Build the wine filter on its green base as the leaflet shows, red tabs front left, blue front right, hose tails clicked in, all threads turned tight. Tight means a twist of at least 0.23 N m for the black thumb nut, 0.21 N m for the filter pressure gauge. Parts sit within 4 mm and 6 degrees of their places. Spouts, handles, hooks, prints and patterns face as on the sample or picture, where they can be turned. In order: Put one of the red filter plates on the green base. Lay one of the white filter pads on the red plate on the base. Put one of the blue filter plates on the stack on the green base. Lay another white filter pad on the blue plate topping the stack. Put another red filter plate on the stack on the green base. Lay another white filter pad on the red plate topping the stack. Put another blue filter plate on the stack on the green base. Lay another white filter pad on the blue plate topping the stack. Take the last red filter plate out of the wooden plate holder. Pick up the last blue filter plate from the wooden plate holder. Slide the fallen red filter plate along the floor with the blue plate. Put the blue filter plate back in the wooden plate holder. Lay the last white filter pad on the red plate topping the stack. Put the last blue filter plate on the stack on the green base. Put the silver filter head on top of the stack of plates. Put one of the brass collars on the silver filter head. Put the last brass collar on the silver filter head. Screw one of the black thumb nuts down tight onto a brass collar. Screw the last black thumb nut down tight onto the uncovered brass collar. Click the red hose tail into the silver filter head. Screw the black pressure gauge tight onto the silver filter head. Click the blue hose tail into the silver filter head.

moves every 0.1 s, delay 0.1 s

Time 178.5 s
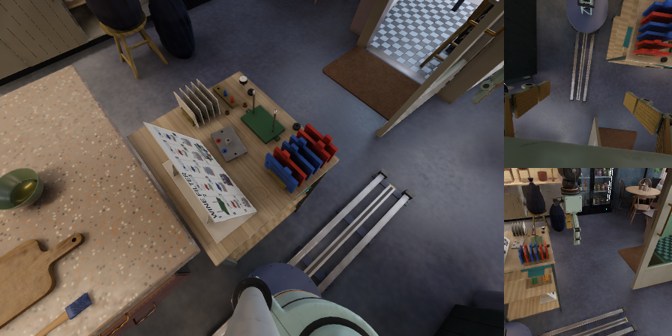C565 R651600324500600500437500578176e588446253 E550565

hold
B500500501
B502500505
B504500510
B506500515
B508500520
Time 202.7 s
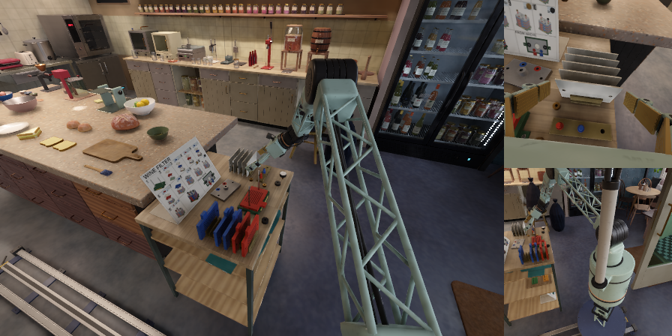C537 R504683512435570528540500592176e554541404 E484537

hold
hold
hold
hold
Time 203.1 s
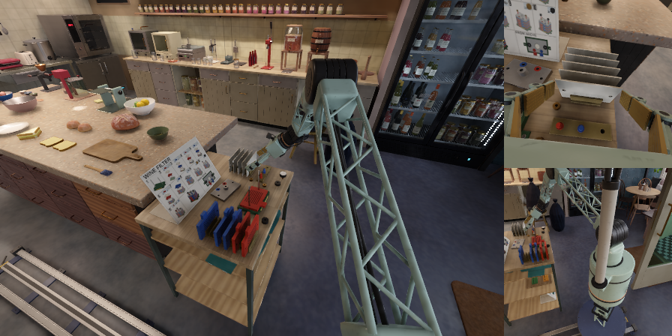C537 R504683512435570528540500592153e554541404 E484537

hold
hold
R500489500500500500497
R500476499
R500460496502501498500
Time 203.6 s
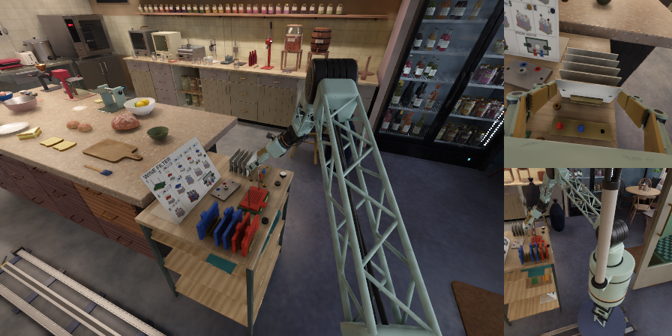C537 R504682512435570528540500592150e554540404 E484537

R500453493503503496500
R498459487506506491500
R498472483508507487500
R496481480508507485500
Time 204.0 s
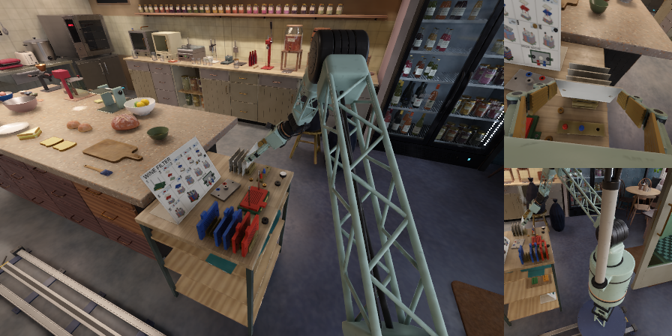C537 R504664510441572536544492589150e551521395 E484537

R498485480507507483500
R498486480506506482500
R498487481505505481500
R498487481504504480500
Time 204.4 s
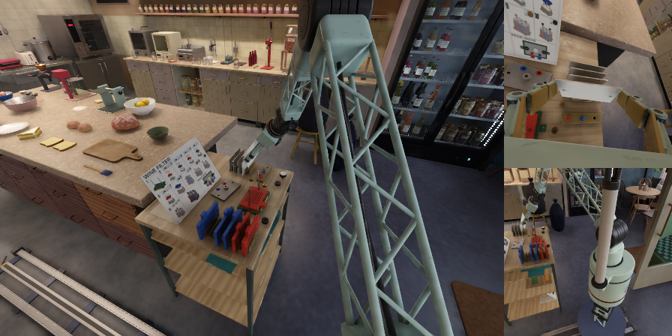C537 R503657501462577550549471582150e540502381 E484537

R498487481503504480500
R498489479502503480500
R499490478501503480500
R498489479501504480500
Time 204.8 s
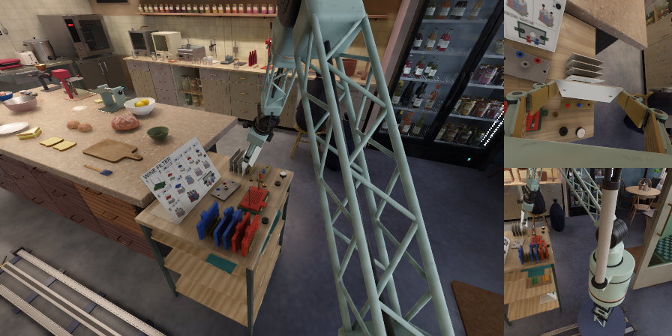C537 R503650494486582556543454578150e527491371 E484537

R499491478500504479500
R498489479499504479500
R498488480497504480500
R498487480495505480500
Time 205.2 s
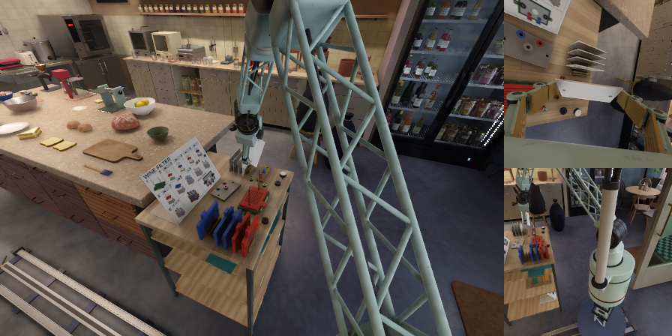C537 R502644485512581557531442575150e514486363 E484537

R498487481494506480500
R497486481493506481500
R497486480492507482500
R498486480490508483500
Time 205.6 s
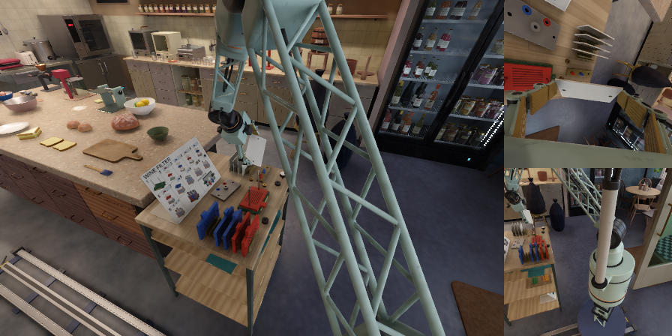C537 R502638476536579549520441578150e503486359 E484537

R497486481488508484500
R497486481487509486500
R498487480486510488500
R498489481485510490500
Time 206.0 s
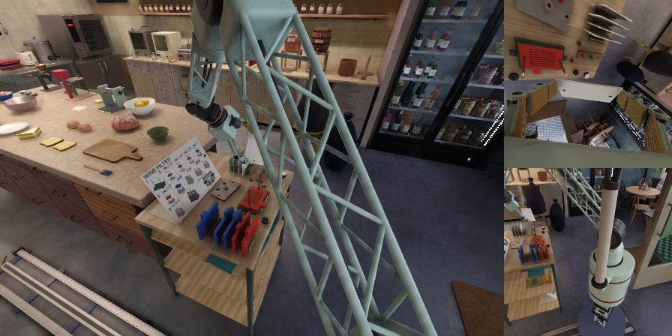C537 R501631467557576532518451585150e493491360 E484537

R498491482484510492500
R498494482483510494500
R498498483483510496500
R498505484482509498500
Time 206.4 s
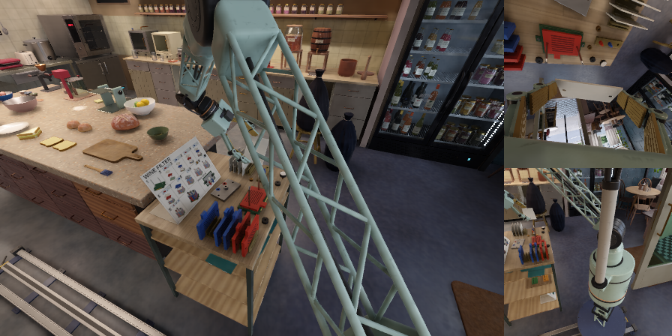C537 R500627459567574506525470592150e489500366 E484537

R498512485482509500500
R499527487484508500500
R499542489487506500500
R499552494492504500500
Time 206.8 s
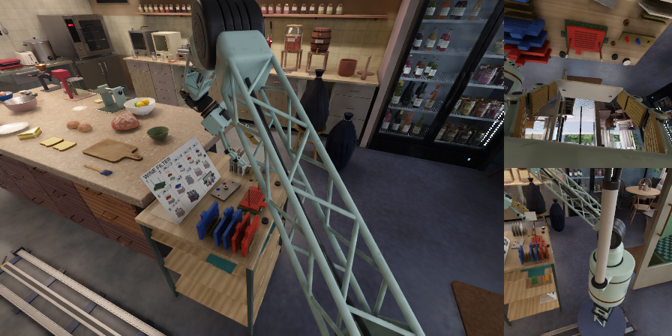C537 R499632452566573480536493593150e488512376 E484537

R500553498496502500500
R500543500
R500530500
R499515500
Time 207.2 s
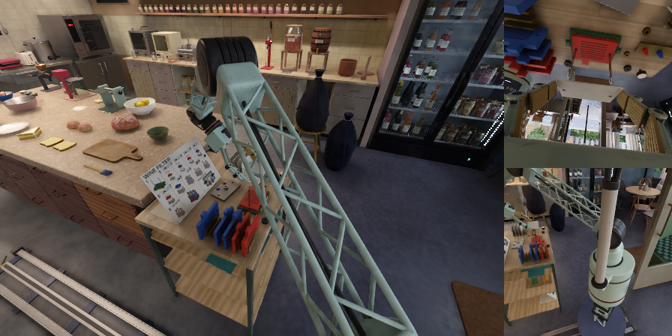C537 R499653450565570471540501592150e486528385 E484537

hold
R500500500
hold
hold
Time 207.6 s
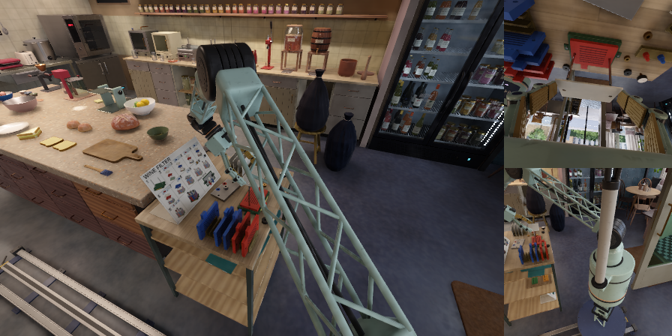C537 R499657450565571472540500592150e485530386 E484537

hold
R500505501
R499511502
R499515502
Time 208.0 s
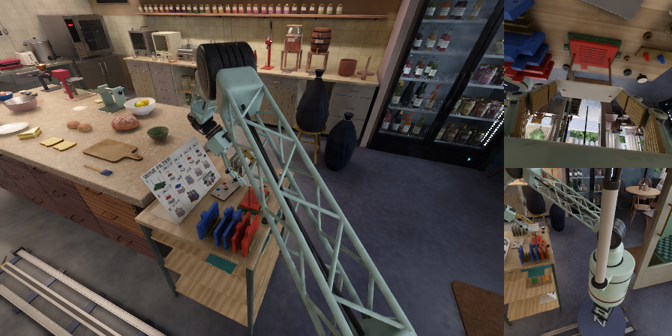C537 R499657450565571472540500592150e485530386 E484537

R500515501
R500521500
R500529500
R500538500
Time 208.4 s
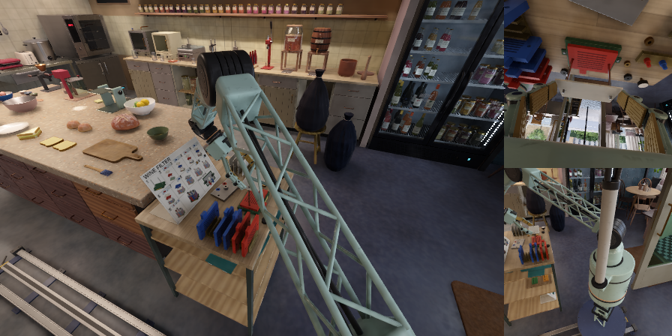C537 R499665451565571472540500592150e484535388 E484537

R500544500
R500543500
R500536500
R499526500
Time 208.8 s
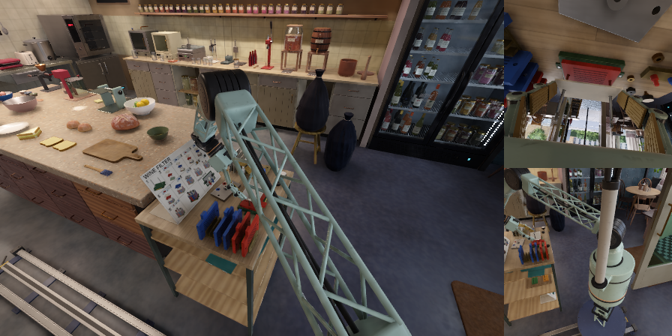C537 R499682451565570471540501592150e482547393 E484537

R499516500
R500508499
hold
hold
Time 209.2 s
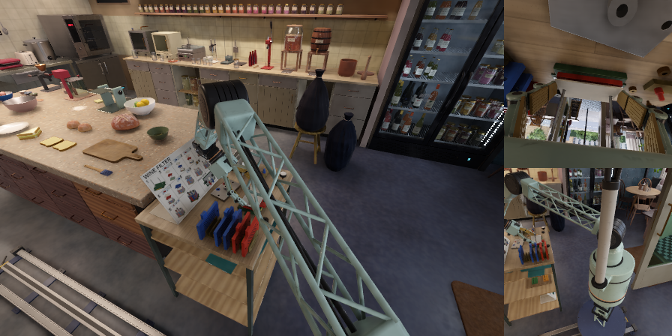C537 R499690451565570472540500592150e481553394 E484537

hold
R500500501500500501500
hold
R500500500500500500516
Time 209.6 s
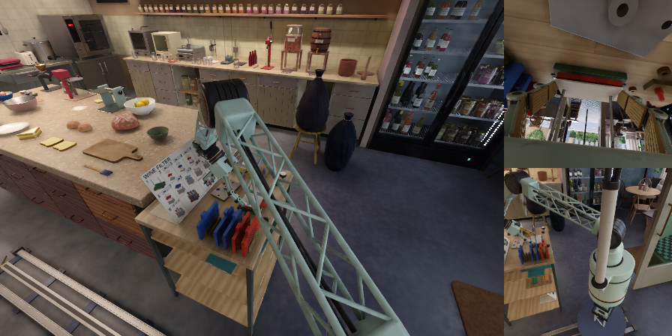C537 R499690451565571472539500592150e481552394 E484537

hold
hold
hold
hold
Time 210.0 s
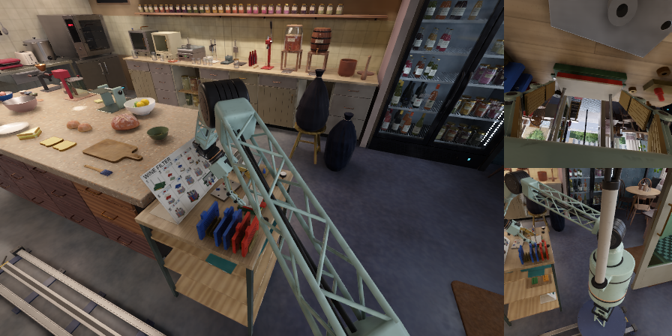C537 R499690451565571472539500592166e481552394 E484537

hold
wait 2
R498489501
R496476500500500500510
R491462496
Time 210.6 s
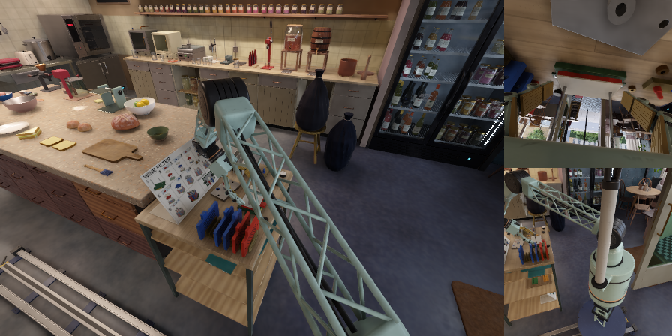C537 R498687451565571472539500592166e481551394 E484537

R487456491
R483456480
R481463470499501499500
R478473461498501499500
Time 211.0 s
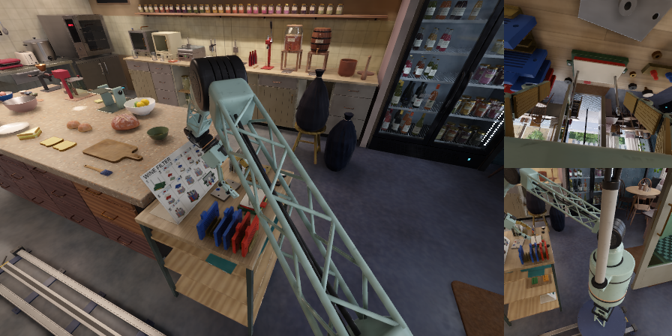C537 R492670445564572473539500592176e480537387 E484537

R477482455
R477489451
R477492450
R476493450
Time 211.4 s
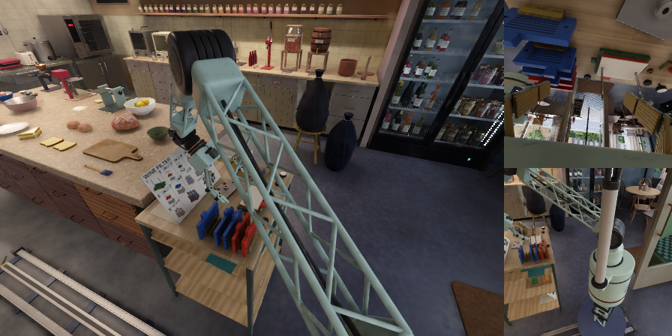C537 R482662425565571473539500592176e474523376 E484537

R477494450
R478499451499502500500
R480505456
R487513471
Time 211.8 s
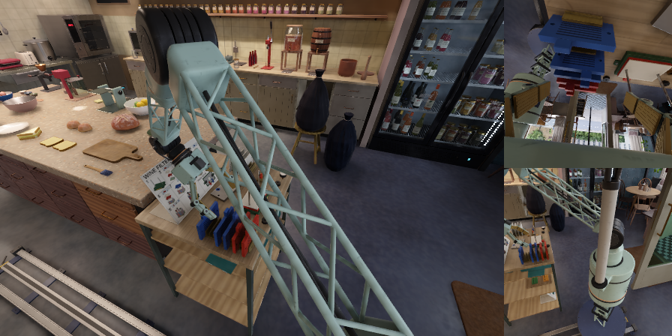C537 R472661404565571474539498592176e466514364 E484537

R494519487498501501500
R499515497
hold
R500500500500501501500
